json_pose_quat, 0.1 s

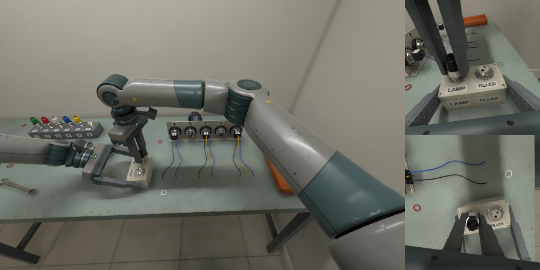R 544 187 875, 0 0 -100, -94 33 0, 27. L 518 198 828, 1 -88 -47, -100 -1 0, 120. Base. Head -5 41. Camera 138 -5 1324, 75 -7 -66, -9 -100 0
{"right": {"position": [0.544, 0.187, 0.875], "rotation": [0.001, 0.579, -0.815, 0.000], "gripper": 0.027}, "left": {"position": [0.518, 0.198, 0.828], "rotation": [0.363, 0.606, -0.605, 0.367], "gripper": 0.120}, "base": [0.000, 0.000, 0.000], "head": [-0.086, 0.720]}

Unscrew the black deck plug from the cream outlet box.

{"right": {"position": [0.544, 0.188, 0.874], "rotation": [0.002, 0.578, -0.816, 0.000], "gripper": 0.042}, "left": {"position": [0.517, 0.199, 0.825], "rotation": [0.363, 0.607, -0.604, 0.367], "gripper": 0.110}}
